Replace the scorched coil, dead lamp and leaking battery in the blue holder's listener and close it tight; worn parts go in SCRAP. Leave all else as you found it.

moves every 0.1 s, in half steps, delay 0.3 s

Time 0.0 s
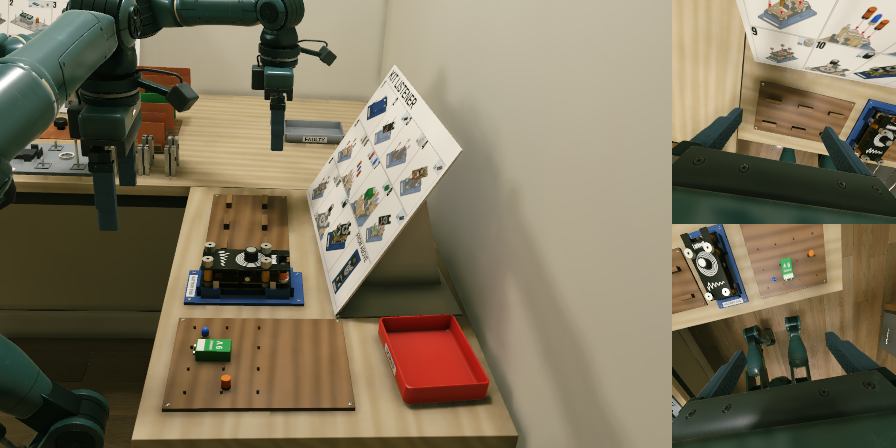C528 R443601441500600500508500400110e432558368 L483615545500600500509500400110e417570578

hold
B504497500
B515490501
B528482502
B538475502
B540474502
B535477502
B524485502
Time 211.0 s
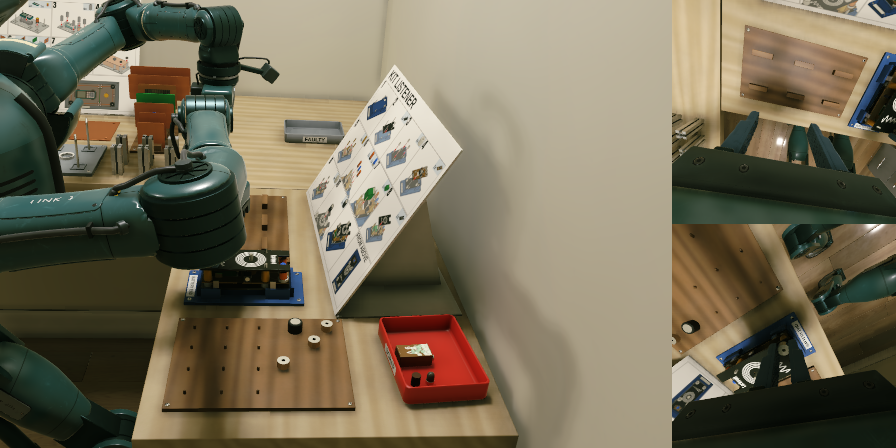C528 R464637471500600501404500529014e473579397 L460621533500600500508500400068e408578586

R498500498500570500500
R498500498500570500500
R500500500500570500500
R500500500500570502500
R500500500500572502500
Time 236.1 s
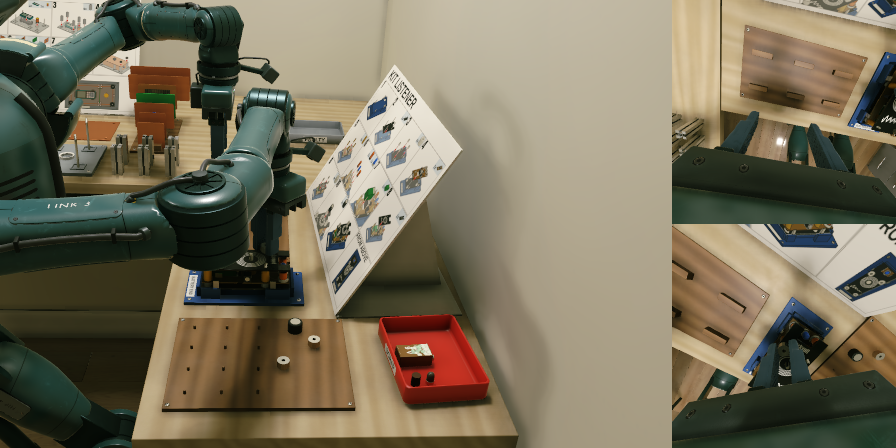C528 R484638483500600499573499432015e474587409 L460621533500600500508500400068e408578586

R500500500500622500504
R500500500500622500500
R500500500500622500500
R500500500500622502500
R500500500500622502500
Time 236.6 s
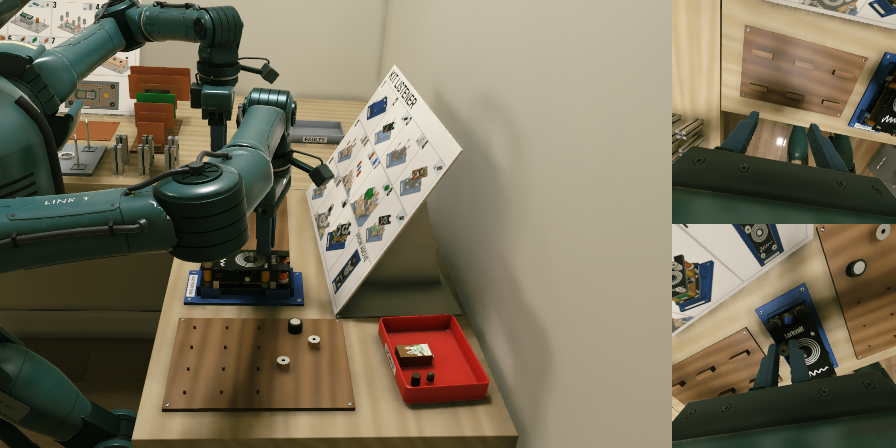C528 R484638483500600500472500404015e473584409 L460621533500600500508500400068e408579586

R500500500500622500500
R498500500500622500500
R498500500500622502500
R498500500500622502500
R498500500500622502500
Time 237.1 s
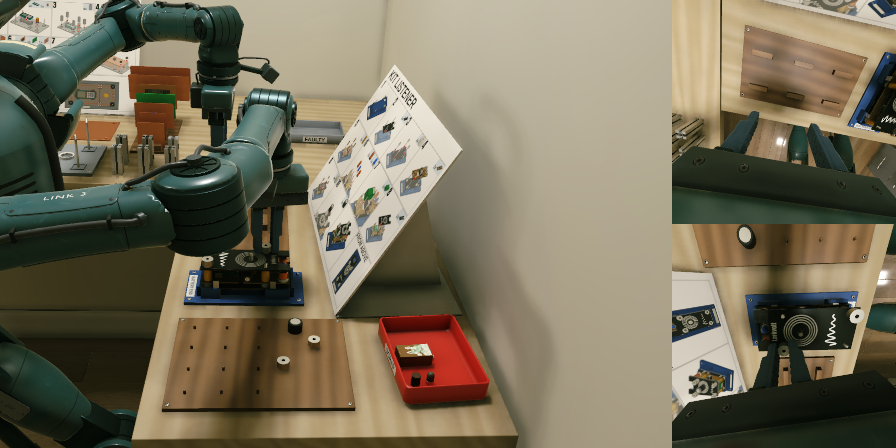C528 R484638483500600500401500483015e473583409 L460621533500600500508500400068e408579586

R498500500500622502500
R498500500500620502500
R498500500500622502500
R498500500500622502500
R498500500500622502500
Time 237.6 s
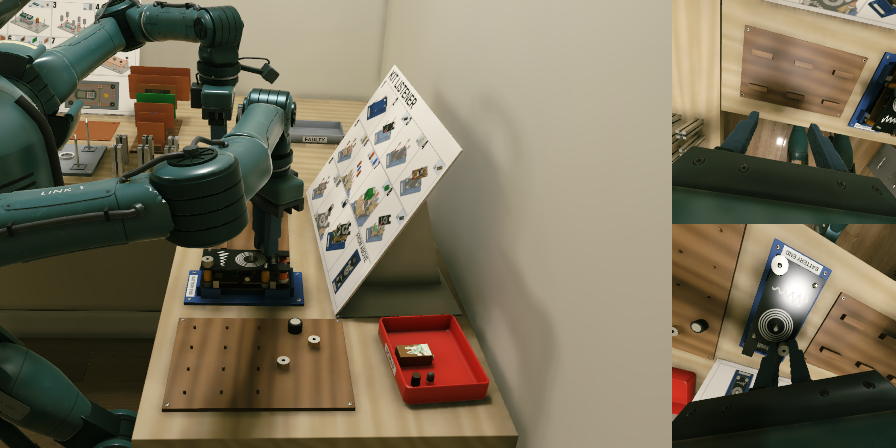C528 R484638483500600501442499581015e473580409 L460621533500600500508500400068e408579586

R498500500500622502500
R498500500500620500500
R498500500500620500500
R498500500500618502500
R498500500500596502500
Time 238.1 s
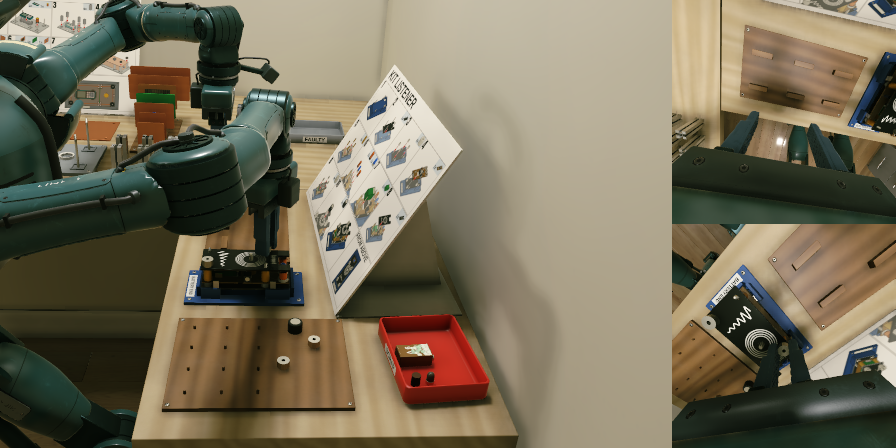C528 R484638483501600501548499588015e472577409 L460621533500600500508500400068e408579586

R498500500500572502500
R498500500500540500500
hold
hold
hold
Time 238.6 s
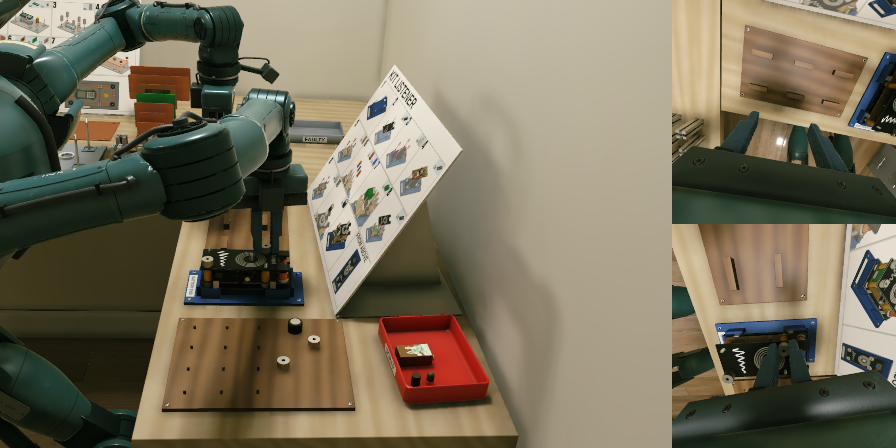C528 R484638483501600500598499521015e471574410 L460621533500600500508500400068e408579586

R500500500500450500510
R498500500500400500506
R500500500500378500500
R502500500500378500500
R502500500500378498500
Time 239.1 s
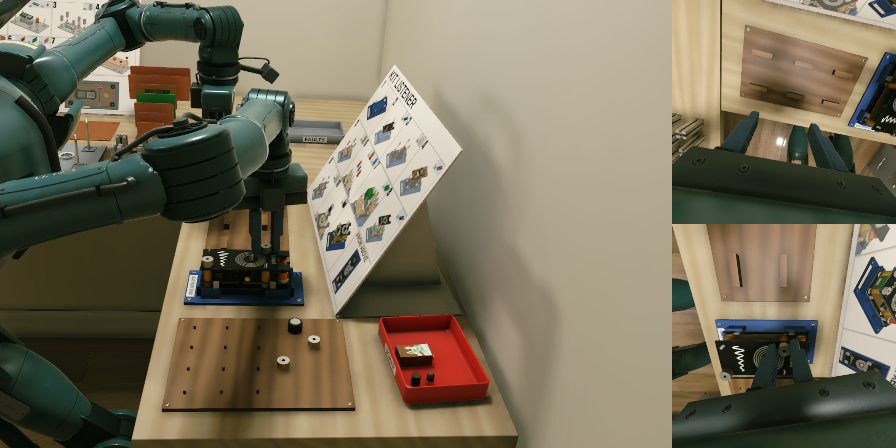C528 R484638483501600500591499541023e471574410 L460621533500600500508500400068e408579586

R500500500500378498500
R500500500500378500500
R500500500500378500500
R500500500500378498500
R500500500500378498500
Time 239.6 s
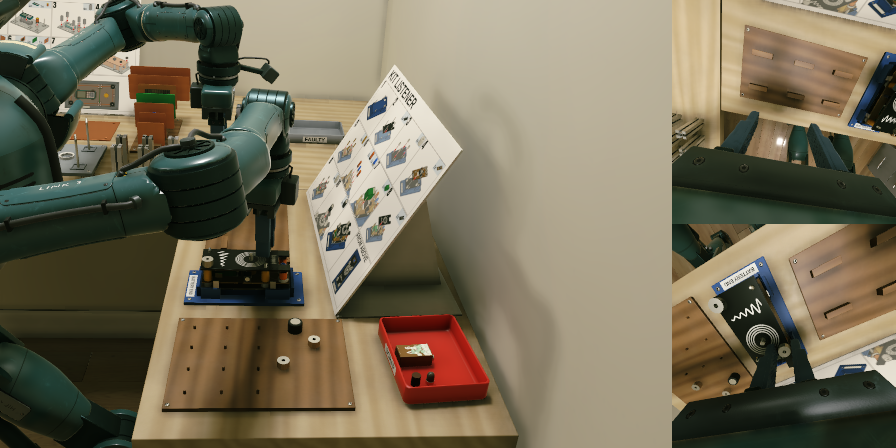C528 R484638483500600501502499600021e472578409 L460621533500600500508500400068e408579586

R500500500500378500500
R500500500500378500500
R500500500500378500500
R500500500500380500500
R500500500500380500500
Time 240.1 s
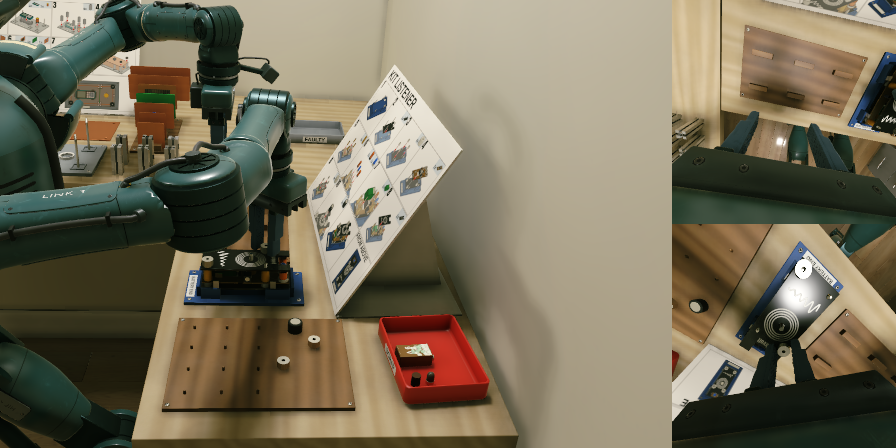C528 R484638483500600500411500546021e473582409 L460621533500600500508500400068e408579586

R500500500500378500500
R500500500500378500500
R500500500502378500500e500498498
R500500500502378500500
R500500500500378498500
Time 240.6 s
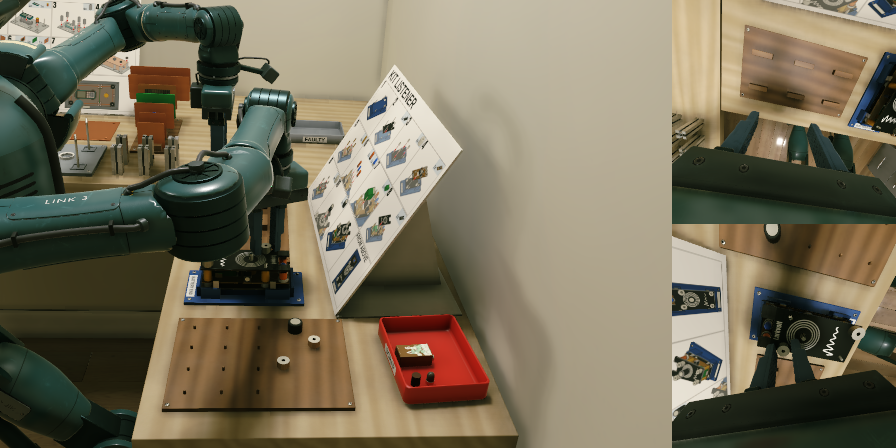C528 R484638483499600500420499440021e473584409 L460621533500600500508500400068e408579586

R500500500500378498500
R500500500500378500500
R500500500500380500500
R500502500500384500500
R500500500500404500500
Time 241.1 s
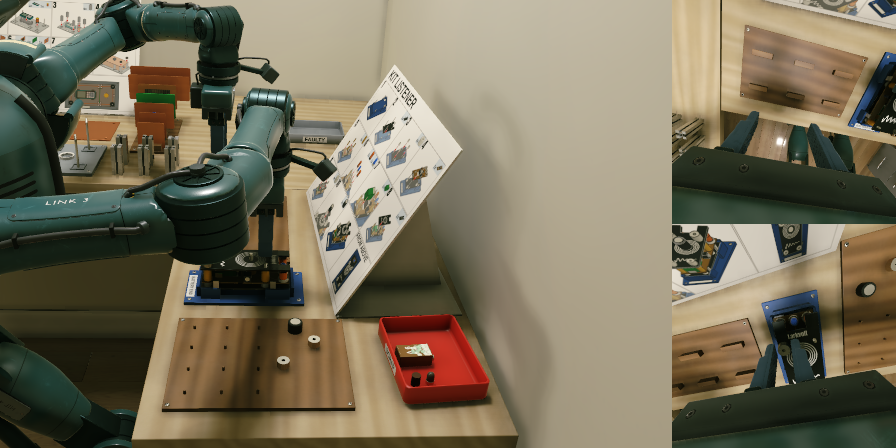C528 R484638483500600500519500402021e473585409 L460621533500600500508500400068e408579586

R500500500500430500500
R500500500500462498500
R500500500500486498500
hold
hold
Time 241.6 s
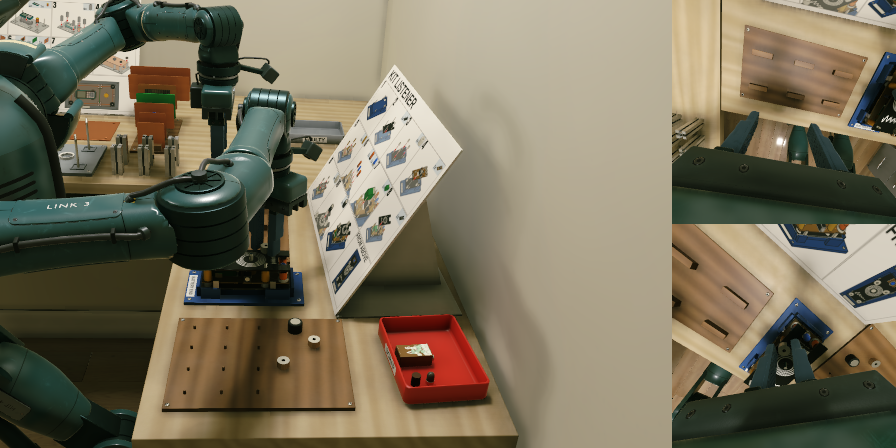C528 R484638483500600500586500450021e473586409 L460621533500600500508500400068e408579586

R500500500500546502479
R500500500500592502500
R500500500500610500500
R500500500500610500500
R500500500500612500500
